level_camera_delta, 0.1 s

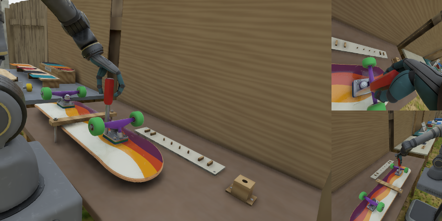R -166 142 622, -1 100 -1, 100 1 -1, 38, tips 13 14 105, 18 65 106, 3 65 105. Base. Camera 377, 4 28 96, 99 -14 0

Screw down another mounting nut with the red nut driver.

R500499502501426500501t500499500i500500499m500500500 B500500500
